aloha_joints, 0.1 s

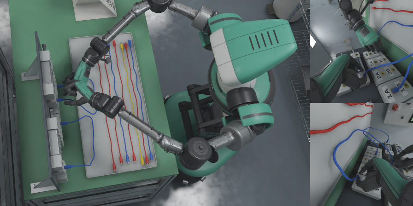R joints 111 39 -102 77 107 -19 -81, 759 -104 58, 85 -1 -53, 1 100 0, 9, tips 15 30 124, 16 64 125, 6 44 71, -10 41 63, -21 39 59. L joints 123 24 -101 68 104 -28 -65, 758 3 185, 85 0 -53, 0 100 0, 9, tips 15 -30 124, 15 -63 125, 6 -44 74, -10 -40 65, -22 -40 59. Torso joints 158. Base. Camera 720 570 1592, -19 -33 -93, -97 20 13
[2.147, 0.414, -1.768, 1.195, 1.810, -0.494, -1.142, 0.09, 0.015, -0.030, 0.124, 0.015, -0.063, 0.125, 0.006, -0.044, 0.074, -0.010, -0.040, 0.065, -0.022, -0.040, 0.059, 1.929, 0.676, -1.786, 1.345, 1.870, -0.325, -1.407, 0.09, 0.015, 0.030, 0.124, 0.016, 0.064, 0.125, 0.006, 0.044, 0.071, -0.010, 0.041, 0.063, -0.021, 0.039, 0.059, 0.158, 0.000, 0.000, 0.000]

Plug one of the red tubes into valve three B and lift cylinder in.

[2.147, 0.414, -1.768, 1.195, 1.810, -0.494, -1.141, 0.09, 0.015, -0.029, 0.125, 0.015, -0.064, 0.125, 0.006, -0.044, 0.073, -0.010, -0.040, 0.065, -0.022, -0.039, 0.060, 1.929, 0.675, -1.786, 1.344, 1.869, -0.325, -1.407, 0.09, 0.015, 0.030, 0.125, 0.015, 0.063, 0.125, 0.006, 0.044, 0.073, -0.010, 0.041, 0.064, -0.021, 0.039, 0.059, 0.158, 0.000, 0.000, 0.000]
